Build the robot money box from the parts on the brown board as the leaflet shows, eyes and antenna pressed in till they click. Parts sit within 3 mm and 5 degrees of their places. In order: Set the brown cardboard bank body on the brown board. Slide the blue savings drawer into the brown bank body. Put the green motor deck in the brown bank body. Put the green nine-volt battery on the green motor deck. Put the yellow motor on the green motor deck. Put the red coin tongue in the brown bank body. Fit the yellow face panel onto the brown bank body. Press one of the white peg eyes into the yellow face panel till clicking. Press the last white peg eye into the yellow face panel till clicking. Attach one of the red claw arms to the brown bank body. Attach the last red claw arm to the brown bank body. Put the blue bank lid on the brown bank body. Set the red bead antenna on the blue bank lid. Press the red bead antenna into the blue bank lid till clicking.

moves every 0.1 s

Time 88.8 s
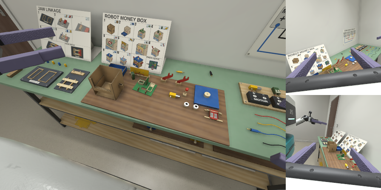C550 R565553277422507562562496578128e587602191 L444539332583507555555496417128e377575233 E517551

hold
B500500503
B499500511
B498500521
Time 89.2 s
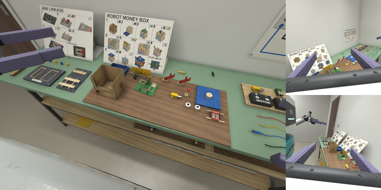C550 R565554277422507562562496578128e587602191 L444539332583507555556495417128e377575234 E517551

B497500532
R499500500 L499500500 B496500542
B495500550
L499500499 B494500558
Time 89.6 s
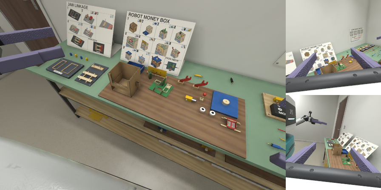C550 R564554277422507562562496579128e587602190 L444539332583507555556495417128e377575235 E517551

B494499565
R500500500 B494499570
L500500500 B493500573
R500500501 B493500576
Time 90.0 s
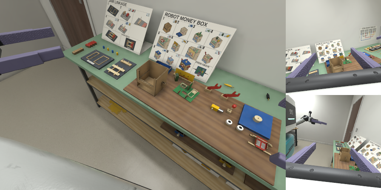C550 R564554278422507562562496579128e587602189 L443539332583507555556495417128e378576236 E517551

B493499577
R500500500500500500500 B493499576
B493500574
B493500571
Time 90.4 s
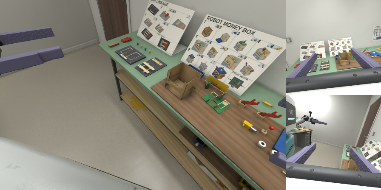C550 R564554278422507562561496579128e587602189 L443539332583507555556495417128e378576236 E517551

B494499566
B495499559
B495500551
R501500500 B496500543
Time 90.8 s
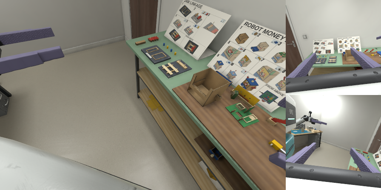C550 R564554278422507562561496579128e587602190 L443539332583507555556495417128e377576234 E517551

L500500500 B497500534
B498500524
L502500501 B499500514
R500500499
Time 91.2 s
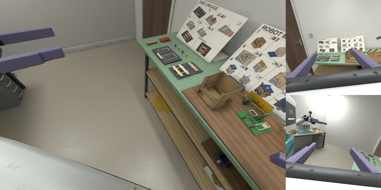C550 R565553278422507562562496579128e588602191 L444540332583507555556495417128e377576233 E517551

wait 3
L500500500
hold
hold
E495499
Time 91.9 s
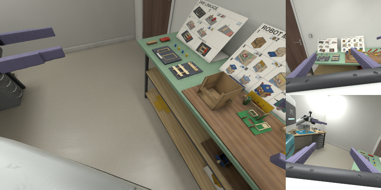C550 R564554277422507562562496579128e587602191 L444539332583507555556496417128e377575232 E517551

E476495
E445490
E412483
E385478
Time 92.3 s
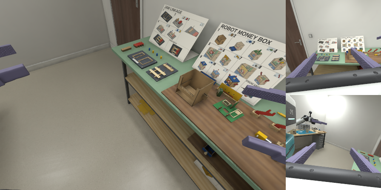C548 R550554292408507540539496592128e595603215 L420540313566507575575495434128e381576200 E502548

E369475
E367475
E379477
E405482
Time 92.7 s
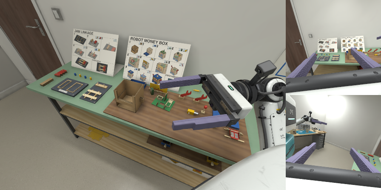C541 R510557308401507484484496599128e589605267 L388543256516507599599495484128e416579140 E470542

E440489
hold
hold
hold
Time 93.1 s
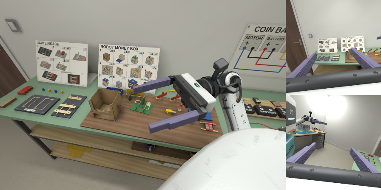C540 R498557308405507470469496595128e582605279 L385543239501507600600495499128e430579128 E461540

hold
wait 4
R498500500498499499500
R495501500496499499500e495500505
R491502500495498498500e492502507
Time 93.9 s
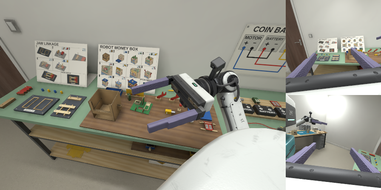C540 R497557308405507468468499595128e581605280 L385543239501507600600496500128e430579128 E461540

R488502500493497497500e491501511
R486503500492497495500e490500513
R483503499490496494500e487500515
R479504498489495493500e485499518
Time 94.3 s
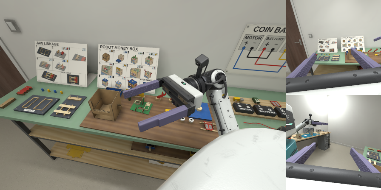C540 R490559308408509462463514592128e576606286 L385543239501507600600496500128e430579128 E461540

R476505497488495491500e484498520
R474506495487495489500e482497522
R472508494487495486500e480495523
R470509493487495484500e479493525
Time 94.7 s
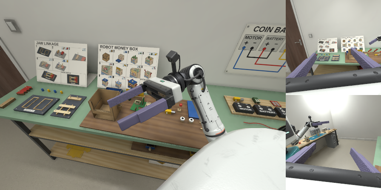C540 R479561306414516452460538583128e568604296 L385543239501507600600496500128e430579128 E461540

R469511491488496482500e479490526
R469514490489497479500e478488527
R470516490490498477500e477485527
R471519491492500475500
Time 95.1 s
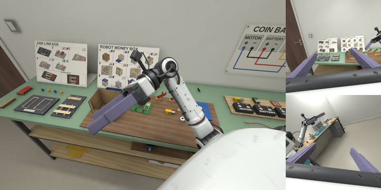C540 R465567302425532442472563572128e558599308 L385543239501507600600496500128e430579128 E461540

R472522493494503473500
R475525495496506472500e479477526
R478528499498509471500e481474526
R482530504501512471500e481472525
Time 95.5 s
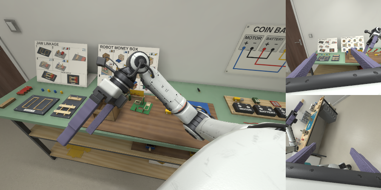C540 R453579299440558444508573568128e548589320 L385543239501507600600495500128e430579128 E461540

R486531510504514471500e482470523
R490531517506517473500e484468521
R494529524508520475500e486468518
R499527531511523476500e487468516
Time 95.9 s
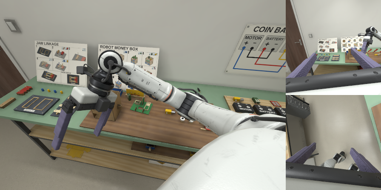C540 R448593307459583463553555564128e540575329 L385543239501507600600495500128e430579128 E461540

R502524536513524479500e489467515
R505519542514525482500e492468513
R509514546515526485500e493467511
R511509548516525487500e495469509
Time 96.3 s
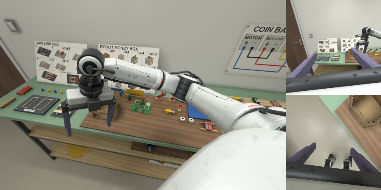C540 R451601325478597495587522544128e536560335 L385543239501507600600495500128e430579128 E461540

R513504550516525490500e496471507
R515499549516524492500e498472506
R516495547516522494500e498476504
R516491544516520496500e499478503
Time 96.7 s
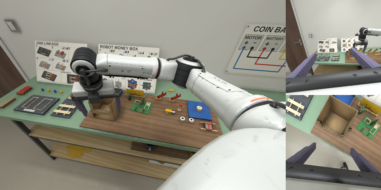C540 R457602347495597524599502512128e535548338 L385543239501507600600495500128e430579128 E461540

R516489540515517497500e499480502
R515489535513515498500e501481502
R512490529511513499500e499483501
R510490523509510500500e500488501
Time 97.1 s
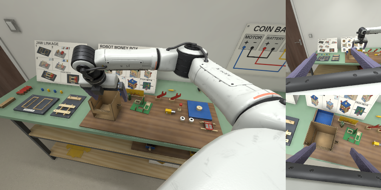C540 R464597363507590543599499487128e535539339 L385543239501507600600495500128e430579128 E461540

R508491517507507500500e501491500 Le501499500
R506495511504505500500e499496500
R502498505502502500500
R501501501
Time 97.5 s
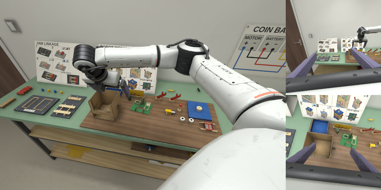C540 R467595368510587549598500479128e535537339 L385543239501507600600496499128e430579128 E461540

hold
hold
R498506502500500500460
R496514505500500500460
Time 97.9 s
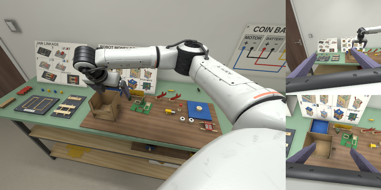C540 R466596369510587549598500480128e535538339 L385543239501507600600495500128e430579128 E461540

R497520506500500500460
R499521506
R499518505
R500515504500500500472
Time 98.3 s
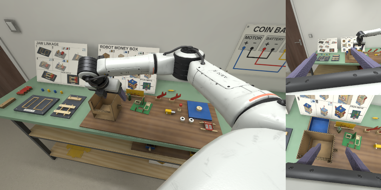C540 R465605371510587549598500479085e534542338 L385543239501507600600496500128e430579128 E461540

R500512503
R501509502
R501507501
R500505502
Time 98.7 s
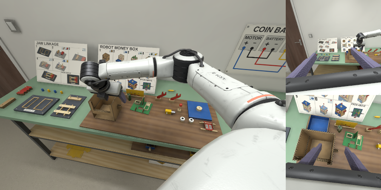C540 R466609372510587549598500479085e534544338 L385543239501507600600495499128e430579128 E461540

R500505502
R500504501
hold
R500501500
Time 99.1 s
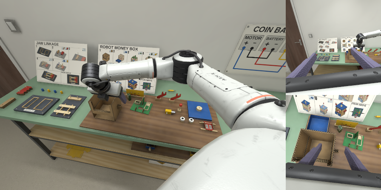C540 R466610373510587549598500479085e533544338 L385543239501507600600495500128e430579128 E461540

R500501500500500500460
R500500500500500500460
R500500500500500500460
R500500500500500500460
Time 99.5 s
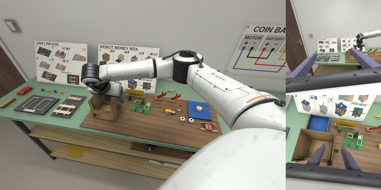C540 R466610373511587549598500479049e533545338 L385543239501507600600495500128e430579128 E461540

R500500500500500500460
R500500500500500500460
R500500500500500500465
hold
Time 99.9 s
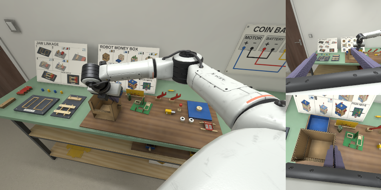C540 R466610373511587549598500479003e533545338 L385543239501507600600495500128e430579128 E461540

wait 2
R500497500500499500500
R500494500500498500500
R500493500500495500500
R500494500500491500500
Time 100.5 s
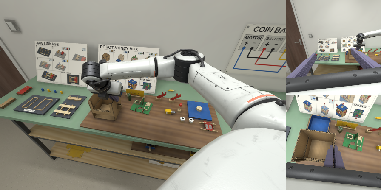C540 R466608373509587549599499483003e535544338 L385543239501507600600495499128e430579128 E461540

R501495500500487501500
R503496501500485501500
R503497501500484500500
R504497501500483500500
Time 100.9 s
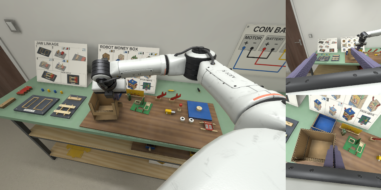C540 R467607373497587550600500506003e544542340 L385543239501507600600495499128e430579128 E461540

R504498501500482500500
R504499500500482500500
R505499500500483500500
R505500500500483500500e524494499
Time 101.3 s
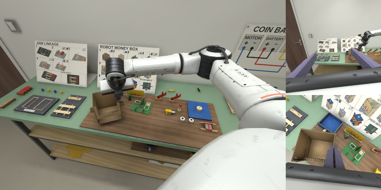C540 R469606373484587547594500533003e555542340 L385543239501507600600495499128e430579128 E461540

R505500500500482500500e524495498
R505499500500482501500
R505500500499483501500
R505501500500483500500
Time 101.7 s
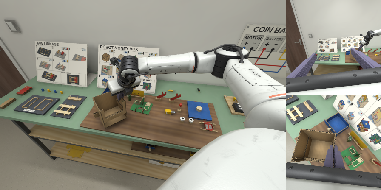C540 R471606373471587541582501557003e565541339 L385543239501507600600496499128e430579128 E461540

R505501499500482500500
R505501499500482500500
R505502499500483500500
R505503499500483500500
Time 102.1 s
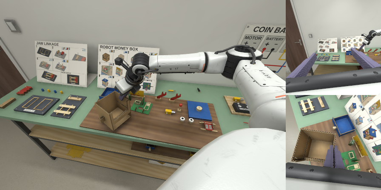C540 R473607373461587532563500578003e573541337 L385543239501507600600495499128e430579128 E461540

R504503499500484500500
R503503499500486500500
R502503499500489500500
R500504499500492500500
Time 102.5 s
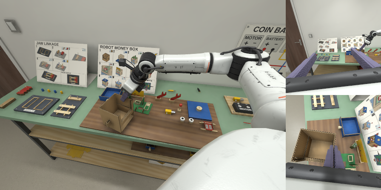C540 R475608372455587522545500589003e576541335 L385543239501507600600495499128e430579128 E461540

R500505500500495500500
R500506499
R501504499
hold
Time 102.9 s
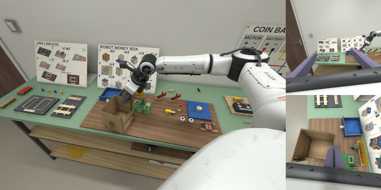C540 R475610372454587520541500591003e576542335 L385543239501507600600495500128e430579128 E461540

hold
hold
R500500500500500500517
hold
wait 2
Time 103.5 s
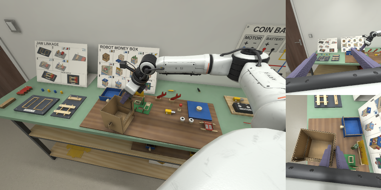C540 R475610372454587520541500591020e577542335 L385543239501507600600495499128e430579128 E461540

hold
hold
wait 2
R500492500
R500483500
